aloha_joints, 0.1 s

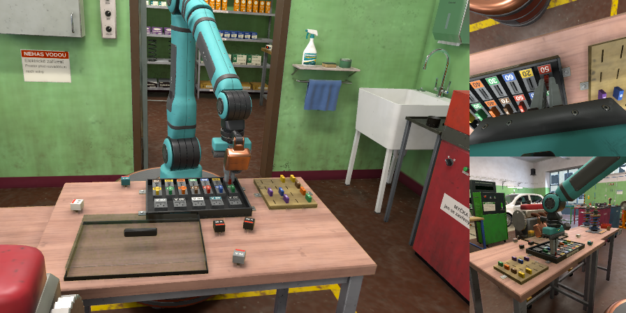R joints 14 -5 130 0 54 13, 518 -110 42, 0 0 -100, 45 90 0, 7. Camera 1367 -802 532, -72 60 -36, 62 78 7
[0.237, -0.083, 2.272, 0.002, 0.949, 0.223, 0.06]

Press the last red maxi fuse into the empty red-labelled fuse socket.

[0.238, -0.074, 2.275, 0.006, 0.949, 0.219, 0.00]
